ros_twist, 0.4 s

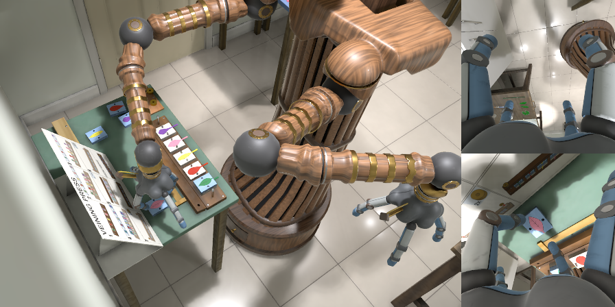R 659 103 55, -1 0 -100, -97 -23 1, 75, tips 0 -48 179, 144 0 159, 0 47 179, -146 0 157. L 148 627 345, 0 0 -100, 68 -74 0, 195, tips 0 110 179, 110 0 179, 0 -110 179, -110 0 179. Camera 831 803 1383, -31 -47 -83, -88 48 6

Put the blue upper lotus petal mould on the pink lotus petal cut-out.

right_twist: {linear: {x: 0.004, y: -0.001, z: -0.009}, angular: {x: 0.01, y: 0.00, z: 0.09}}
right_gripper: {position: 0.076}
right_thumb: {thumb_x: 0.000, thumb_y: 0.000, thumb_z: 0.000}
right_index: {index_x: 0.000, index_y: 0.000, index_z: 0.000}
right_middle: {middle_x: 0.000, middle_y: 0.000, middle_z: 0.000}
right_ring: {ring_x: 0.000, ring_y: 0.000, ring_z: 0.000}
left_twist: {linear: {x: 0.000, y: 0.000, z: 0.000}, angular: {x: 0.00, y: 0.00, z: 0.00}}
left_gripper: {position: 0.195}
left_thumb: {thumb_x: 0.000, thumb_y: 0.000, thumb_z: 0.000}
left_index: {index_x: 0.000, index_y: 0.000, index_z: 0.000}
left_middle: {middle_x: 0.000, middle_y: 0.000, middle_z: 0.000}
left_ring: {ring_x: 0.000, ring_y: 0.000, ring_z: 0.000}
